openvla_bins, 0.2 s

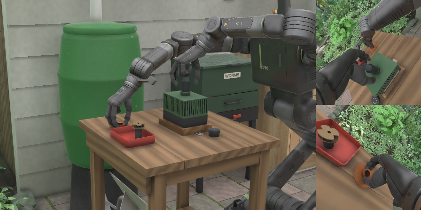R -141 68 1670, -1 97 26, -82 14 -56, 27, tips 15 26 124, 24 66 125, 6 68 125, -9 40 59, -21 40 54. L 103 -88 1641, -1 96 27, 100 -1 9, 56, tips 15 -11 124, 24 -82 126, 6 -82 125, -10 -41 65, -21 -39 59. Base. Camera 519, 1 -97 -26

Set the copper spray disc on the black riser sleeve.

128 127 128 128 128 128 32 128 128 128 128 128 128 128 128 128 127 129 127 128 128 127 128 112 124 128 128 128 149 128 128 128 128 128 128 128 128 128 128 128 128 128 128 128 128 128 128
